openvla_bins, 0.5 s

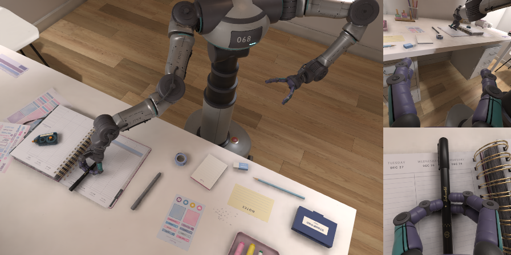R -324 138 889, -45 80 40, -84 -54 12, 6, tips 0 -10 84, 8 7 85, -8 7 84. L 295 -127 991, -87 46 -17, -48 -77 43, 83, tips 0 49 96, 8 -48 97, -8 -48 97. Camera 825, 3 -58 -81

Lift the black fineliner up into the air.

148 101 105 120 102 97 0 128 125 131 128 131 131 128 132 131 104 137 110 126 139 136 156 128 117 128 128 142 128 128 142 128
